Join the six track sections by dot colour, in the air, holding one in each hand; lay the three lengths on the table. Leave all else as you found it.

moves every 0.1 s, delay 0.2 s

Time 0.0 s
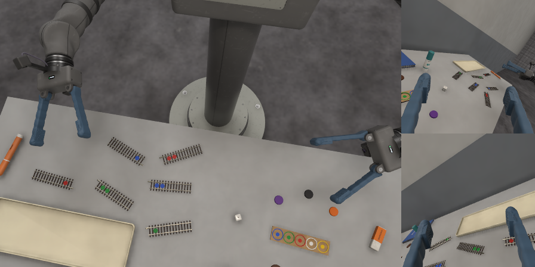C573 R421671297510510401407535494124e438680440 L571670281407507464464469588124e655667385

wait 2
R501497499499500500500
R502492497497499500500
R503486494495499499500e493500496
R504480491493498499500e489500494
R505474489491498499500e485499492
R506468487489498499500e483500490
R505463486487498498500e481499488
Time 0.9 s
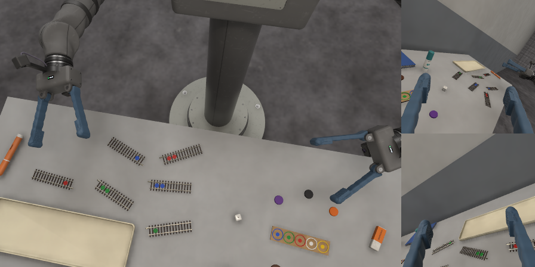C573 R422667295511504401407536491124e435680439 L571670281407507464464468588124e655667385

R504459485485498497500e479499486
R502456485485499496500e477498484
R500454485485500495500e475498482
R498454485486501494500e473497481
R495455484486502493500e472496479
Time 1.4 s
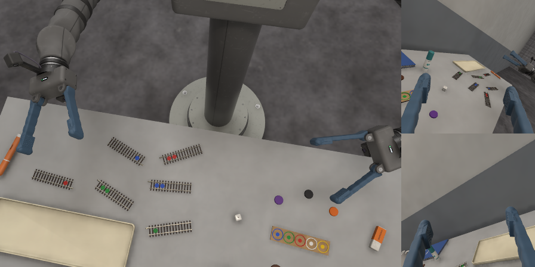C573 R424651289514485402409537482124e426679433 L571670281407507464464468588124e655667385

R492459483488503493500e471494477
R488463482491504492500e470493476
R485470480494506491500e470491475
R483477478498507491500e469488475
R482485476501508491500e468485474
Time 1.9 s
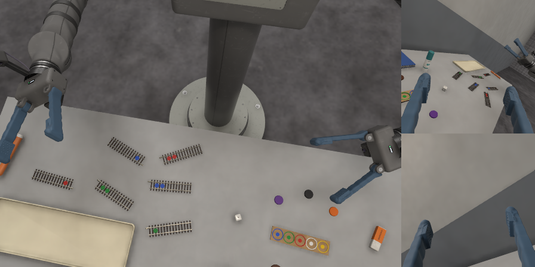C573 R421634282508468406412542478124e413676424 L571670281407507464464468588124e655667384

R482494475506508492500e468482475
R482504474510508493500e468479476
R484513474514508495500e468477476
R486522475518507496500e469474477
R489529478522506498500e470472478
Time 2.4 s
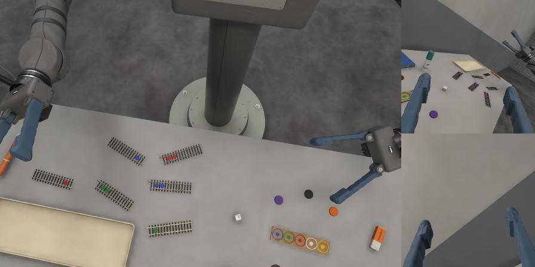C573 R413630271493475403416553492124e401669413 L571670281407507464464468588124e655667384

R492536481525505500500e471470479
R495541486528504503500e472468480
R497545492530503505500e474467481
R498547498531501506500e476467482
R499548505531499507500e478466484
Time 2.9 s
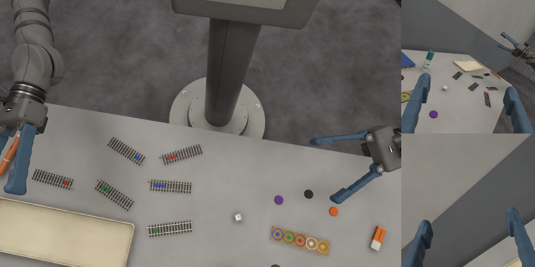C573 R410643264487503401416552513124e390658404 L571670281407507464464468588124e655667384

R500547510531498508500e480466486
R500544516531496509500e482467487
R500541520530495509500e484468488
R500536524529494509500e486470490
R499532526527494508500e488472491
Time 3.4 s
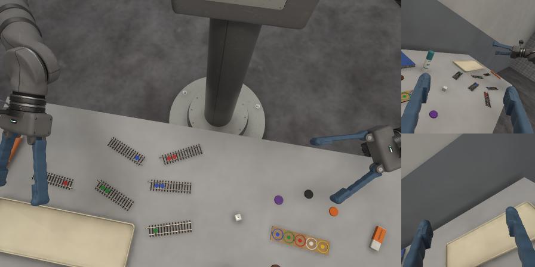C573 R410661267485542410410532530124e382646399 L571670281407507464464468588124e655667384

R499527526524494508500e490474492
R499524526522494507500e491476493
R498519524519495506500e493479494
R498516522517495505500e494483495
R498511518513496504500e496486496
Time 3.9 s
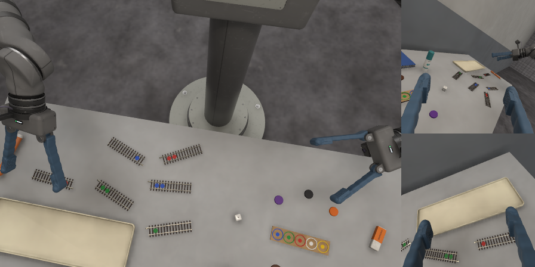C573 R409674277485568429405510529124e378636396 L571670281407507464464468588124e655667385

R499509515511496503500e497490498
R499505510
R499503506504499501500
hold
R500501501501500500500
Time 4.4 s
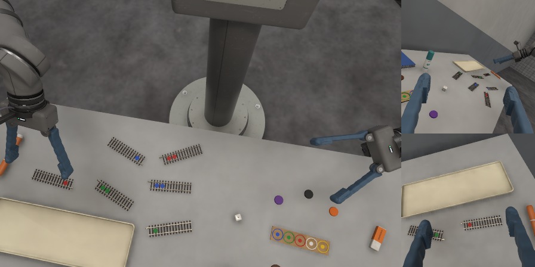C573 R408678284485578440403500525124e377631395 L571670281407507464464468588124e655667385

hold
R500500500
hold
R499503500500500500460 L497501501500502499460
R494518498500500500460 L488504503500508496460
R488534496500500500460 L477508506500514492460
R484546494e509528507 L470510507499519490463
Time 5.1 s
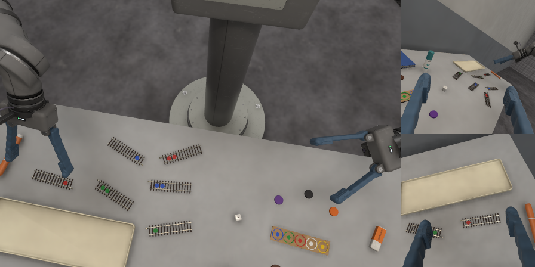C573 R408678284484579440403500525124e377632395 L571670281407507465465469588123e656666383

R482549494500500500460e511531508 L467512509499522488500
R484546494500500500478 L468513509499522488500
R486539495 L468513509498522487500
R491525497499500500500 L468513510497522487500
L468512510496522487500
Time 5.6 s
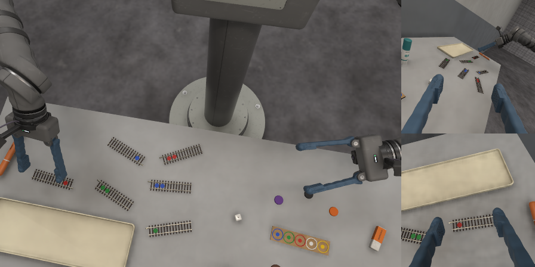C573 R402697281485579441403500525076e381643397 L557675284403522494488473596080e659661362

R499504500 L468513510496522488500
L468513509496522488500
R500500500 L467513509495522488500
L467512508494522488500
L467512509493522488500
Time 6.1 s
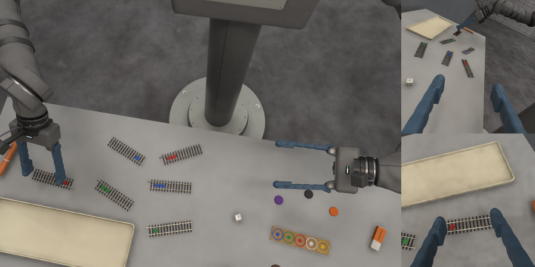C573 R400701281484579440403500525076e382645398 L545680288409537519511478597080e653661340

L467512508492522489500
L467513508492522489500
L467512508491522490500
L467513508491521490500
L467512508490521491500
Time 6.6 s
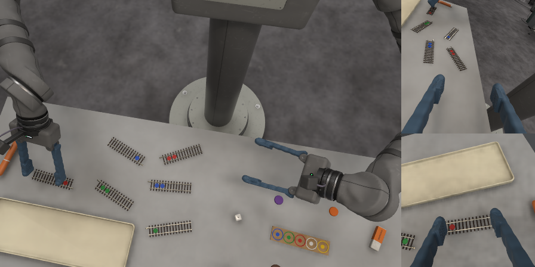C573 R400700281484579440403500525076e382645398 L531685291426553541538483591080e638661320

L467513508490521491500
L467513507489521492500
L467513507488521493500
L466512507488521493500
L466512507487521494500e448486472
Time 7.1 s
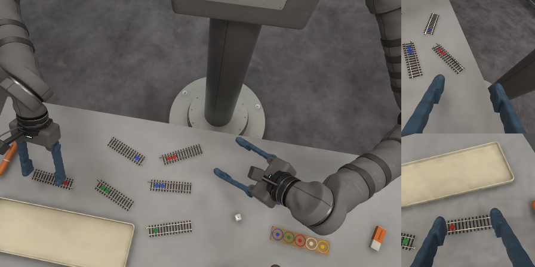C573 R400700281484579440403500525076e382645398 L516691294450569552564489576080e620656303

L466512507487521494500e446486475
L466513507487521495500
L465513507487521496500
L465513506486521497500
L465512506486521498500
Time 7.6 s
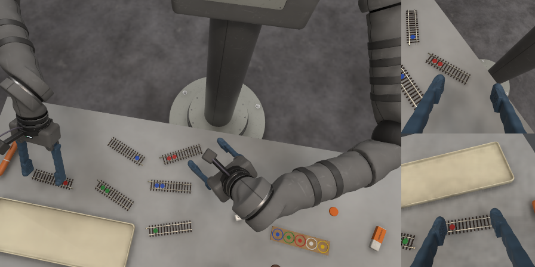C573 R400700281484579440403500525076e382644398 L502696297472581551584495555080e599650293

L468511505487519499500
L473509504489516499500
L483506503
L491503501496505500500
L497501500
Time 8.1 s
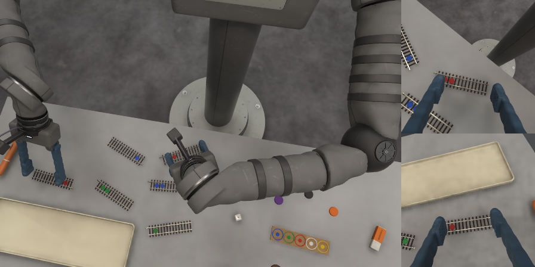C573 R400700281484579440403500525076e382644398 L490701299486589543595499532080e581644289

hold
hold
R500502499 L499502501
R503511494 L495511505
R506522488 L490521509
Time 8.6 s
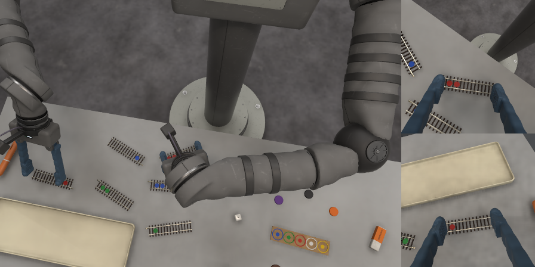C573 R400701281485579440403500525076e382644398 L489701299486590542595500531080e580644289

R506526489 L490525509
R504524493e512524495 L493523505
R502516498 L497517502
R501511501500501500500 L500511501500499500500
R503506508500506500500 L505506503500493500500e513513505
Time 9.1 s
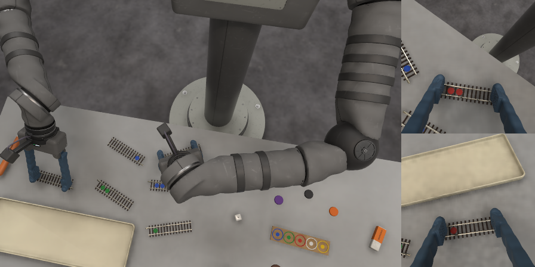C573 R402709278485579440403500525076e386653396 L486709301487590542595500531080e577648291

R506505516500512500500 L511504505499486500500
R509505523500516500500 L516504507499480500500
R511505526500518500500 L518504507499477500500
R510505526500519499500 L519505507500476500500
R510505527500520499500e521528508 L519505506500475500500
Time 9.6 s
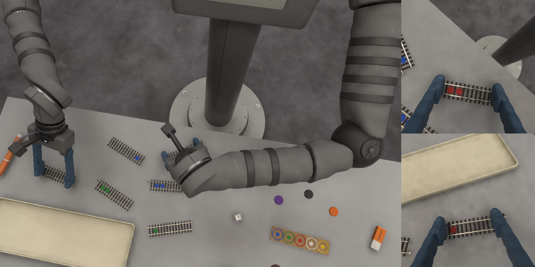C573 R404709283475578442408499539076e389658398 L490710303480590538588500547080e585653293

R510505527500520499500e524530507 L520505505500475500500
R510505528500520499500e527532506 L521505505500475500500
R510505528501520499500 L522505504500476500500
R510505529501520499500 L522505503500476500500
R511505529500521499500 L523505501500476500500e535518522
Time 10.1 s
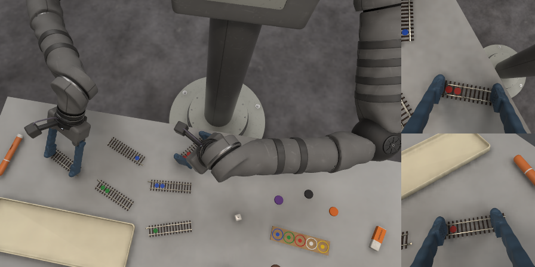C573 R407709293460576449421500562075e398669401 L497710305468590529567500574080e600660299

R511505529500521499500 L524505501500476499500
R511505530500521500500 L526505500500476499500
R512505530499522500500 L527505499500476499500
R512505530499522502500 L528505498500476499500
R513505530498523502500 L529505496500477499500
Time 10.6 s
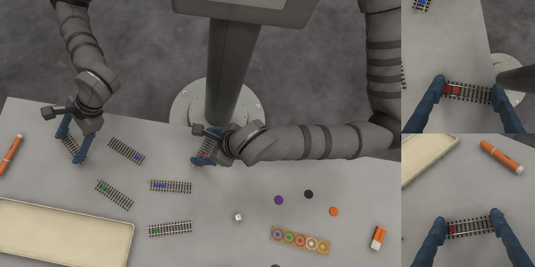C573 R411709305446575461441500581075e413682403 L507709305461590517539500592080e613665307

R512505531498523504500 L530505496500479499500
R510504533497524505500 L531505495500480499500
R509504535498524505500 L531505495500482499500
R508505536499524505500 L532505494500484498500
R508505534499521504500 L534505494500485498500e529499522
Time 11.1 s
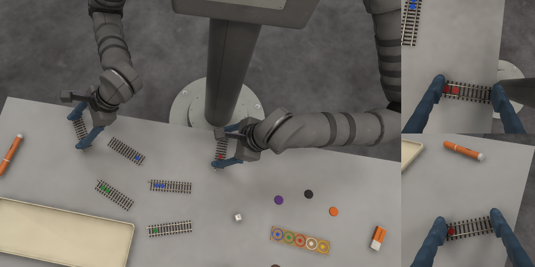C573 R415709317433571478469500595075e435694405 L518709303457590505511500599080e626667316

R506505529500518502500 L535505493500487498500
R504505520500512501500 L535505493500489499500
L536505493500491499500
L537505494500493499500
L537505494500495498500
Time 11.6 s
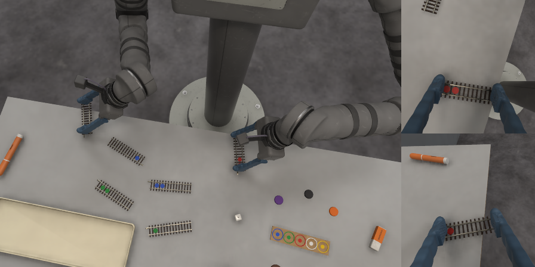C573 R417709327427567493490500600075e450697407 L532710300458591497492500600080e638665324

R500505502 L538505494
L538505494500500498500
L539505495500503499500
L538504495499505499500
L537505496499507499500
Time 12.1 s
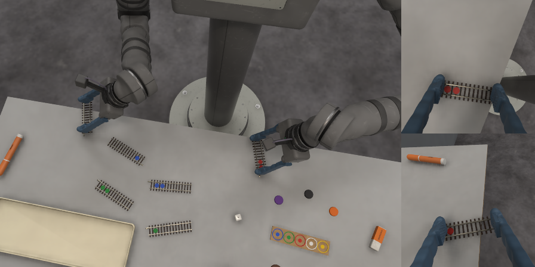C573 R417709327427568493491500600075e451697407 L547710299459591497491500600080e650658331

L535505497499508499500
R500505501 L534505498500510499500
L534504499500512499500
L534505499499514499500
L533505500499515499500
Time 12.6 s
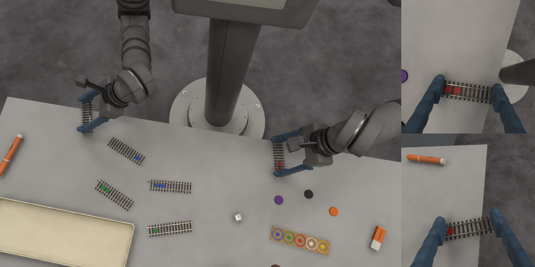C573 R417709327427568493491500600075e451697407 L560710298459591502504500600080e659648336

L532504501499516499500
L532504501500517499500
L532504502499518499500
L532504502499520499500
L532505504499521499500
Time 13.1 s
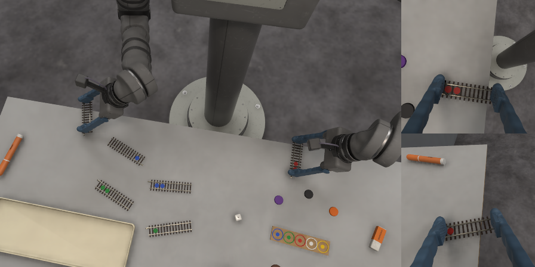C573 R417709327427568493491500600075e451697407 L571710298461591510524500597080e665639339

L532504504500522499500
L532504505500523500500
L531504505499523500500
L528504505499521500500
L523504504499518499500
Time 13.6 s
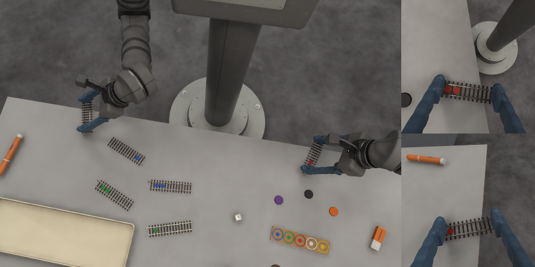C573 R417709327427568493491500600075e451697407 L583710300466592521551500586080e667633341

L514504503
L508504502
L504504501500503500500
hold
hold
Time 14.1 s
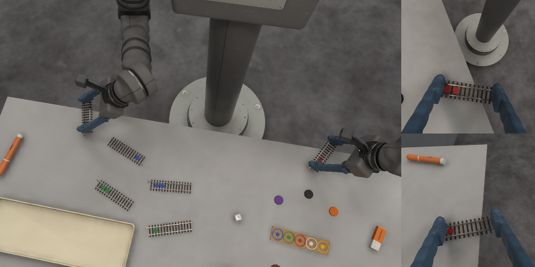C573 R417709327427568493491500600075e451697407 L589710301470592525564500577080e668631341

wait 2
R500498500 L500497500
R500492500500500500490e510502498 L501491501500499500490
R499488501500497506490e500499504 L501486502501493502490
R498486501499495513468 L502483503502486503464
R498488501498490518500 L503484504503480505500
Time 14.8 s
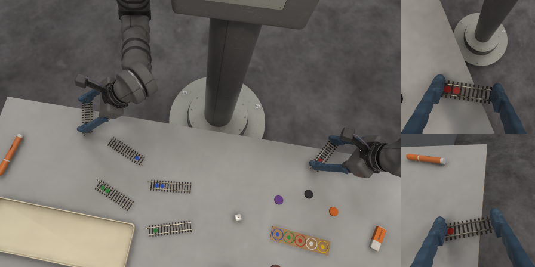C573 R417707327426567493491500600076e453698407 L589708301469592525564500577080e668630341

R497489501497487519500 L503486504503477506500
R498490502496484518500 L504489504503476507500
R498490503496483515500 L504492504503476507500
R499490503496481513500 L504494504503476507500
R499491503496480511500 L504496504502476507500
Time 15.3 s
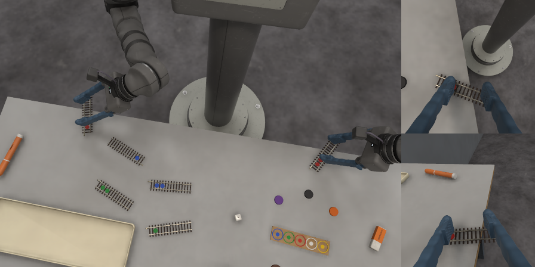C573 R416703328415548479476500597044e434691416 L591703303457589519541500591044e673619350

R499493503496479510500 L504497504502476507500
R499496503496478508500 L504498504501476507500
R500497503497477506500 L505499504501476508500
R500498503498477504500e438441498 L505500503500476508500
R500499504498477503500 L506501503499476507500
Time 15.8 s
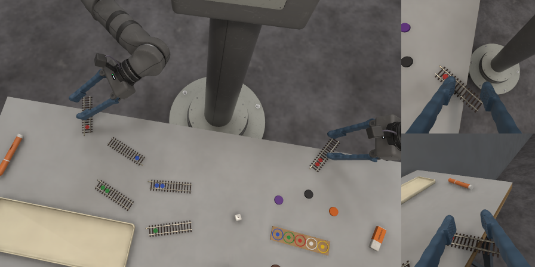C573 R416700329419534452449500586044e409673421 L592701305445583505508500600044e676605358

R500499504498477502500 L505501503499476507500
R501500505499476501500 L505501504498477507500
R501501504501476500500 L505502504498477507500
R501502504502476499500 L506503503497476507500
R501503505503477498500 L506503503497476507500
